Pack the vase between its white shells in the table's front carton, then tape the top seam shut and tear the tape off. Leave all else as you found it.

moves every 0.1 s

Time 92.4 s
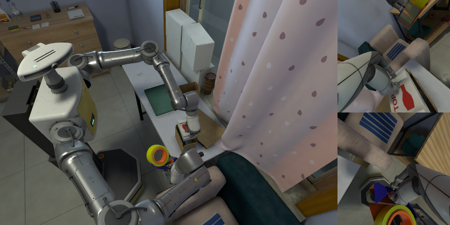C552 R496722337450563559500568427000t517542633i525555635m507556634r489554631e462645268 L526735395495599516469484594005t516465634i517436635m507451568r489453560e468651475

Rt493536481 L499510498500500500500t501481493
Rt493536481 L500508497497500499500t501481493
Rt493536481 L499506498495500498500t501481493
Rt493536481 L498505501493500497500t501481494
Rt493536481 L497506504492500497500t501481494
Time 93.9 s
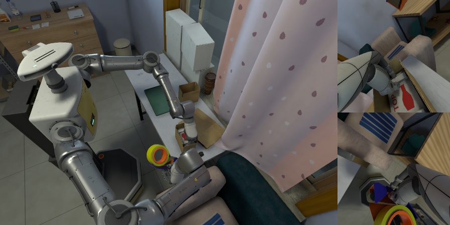C552 R496722337450564559500568427000t517542633i525555635m507556634r488554631e462645268 L527758395500600502469498595005t516464634i517436635m507451568r489453560e467669478

Rt493536481i494478488 L497506504498499499500t500489497i502511497
Rt493536481 L498502504t500499500i500501500
Rt493536481 L498499503499500500500t500501500i500500499
Rt493536481 Li500500499
Rt493536481 Lt500501500i500500499
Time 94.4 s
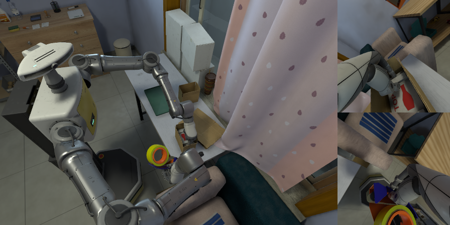C552 R496722337450563559500568427000t517542633i525555635m507556634r488554631e462645268 L526759396500600500469500595008t516467634i517434635m507451568r489453560e467671480

Rt493536481 Li500499500
Rt493536481 L498495501t499503499i499496500
Rt493536481 L498489502t499504499
Rt493536481 L497480504t500503500i500496500m500501502r500501502
Rt493536481 L496470508t499505500i500495500m499499504r500502505
Rt493536481 L495464511t499507500i500492500m499500505r500503507e498477512
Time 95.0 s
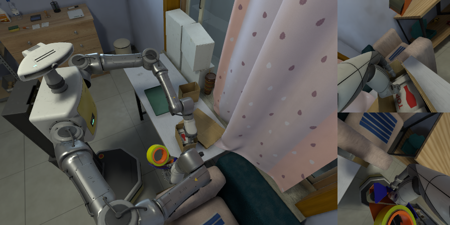C552 R496722337450563559500568427000t517542633i525555635m507556634r488554631e462645268 L526751397501600500468500595015t515471634i517428635m507451570r489455563e466666483

Rt493536481e503502502 L496462513500501500500t499510500i500490500m500501504r500502507e497476512
Rt493536481 L496465511t498510500i500489500m500503506r500501505
Rt493536481 L497473508t499508500i500492500m500501506r500500503
Rt493536481 L498483505m500500505
Rt493536481 L498492503
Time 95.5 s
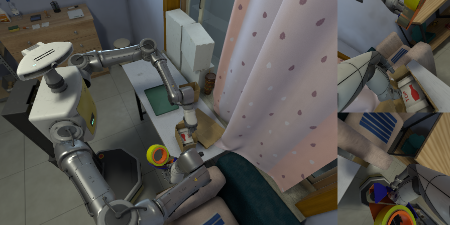C552 R496722337450563559500568427000t517542633i525555635m507556634r488554631e462646268 L525736402501600500469500595033t513484634i516415635m507453578r489457571e464656490

Rt493536481
Rt493536481
Rt493536481
Rt493536481
Rt493536481
Rt493536481
Rt493536481
Rt493536481
Rt493536481
Rt493536481
R498498501t493536481 L498499500t500501500i500498500
R495497504502500503500t493536481r501493496 L501503495t500503500i500497500
R491496508504500506500t493536481 L505508488t500501500i500498500
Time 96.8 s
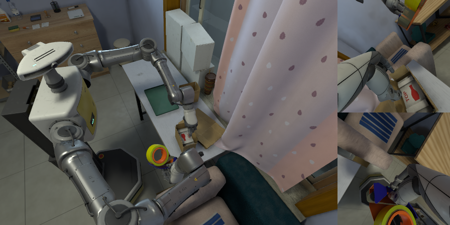C552 R495721338449562560499569427000t517542633i525555635m507556634r489554631e462646268 L525736401500600500469500595037t513486633i516413635m507453580r489457571e464656489

R486494514507500510500t493536481 L511515479t499504500i500496500
R481492519510501514500t493536481r500494497 L514520473500501500500t500501500i500498500
R476490522513501517500t493536481 L510527480t499504500i500496500e507524470
R474487525515501520500t493536481 L503530493t500501500i500499500
R474484525515501521500t493536481e507514505 L498520506t499504500i500496500
